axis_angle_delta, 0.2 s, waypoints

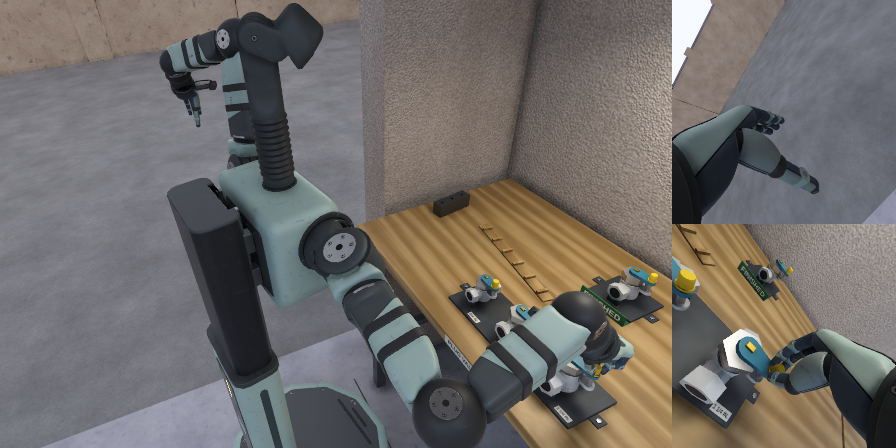R 382 -521 112, 3 -2 -100, 99 -17 4, 6, tips 12 29 104, 20 47 105, 5 48 104, -8 36 47. L 72 631 318, 0 2 -100, -31 -95 -2, 81, tips 13 10 103, 18 -89 104, 3 -89 105, -11 -90 102. Base. Camera -239 -703 810, 41 70 -58, 84 -54 -7

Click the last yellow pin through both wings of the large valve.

right position: 0.0 0.0 0.0; rotation: 0.30 0.94 0.13 0.5; gripper: 0.0; thumb: 0.1 1.4 -0.5; index: -0.1 -0.5 -0.2; middle: 0.0 -0.4 -0.1; ring: 0.0 0.0 0.0
left position: 0.2 -0.2 0.1; rotation: 0.72 0.69 -0.01 0.2
base: 0.0 0.0 0.0
